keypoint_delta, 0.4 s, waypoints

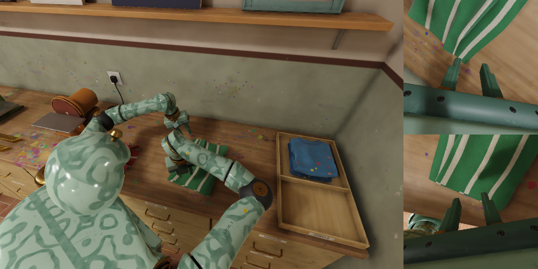R -75 648 461, 8 99 15, 96 -11 25, 36. L -91 640 699, 34 94 7, -94 35 -4, 35. Base. Camera 738, -1 68 73, 100 1 0

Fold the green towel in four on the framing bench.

R551496486478497481477504510 L493490477487502479493504504 B500500500
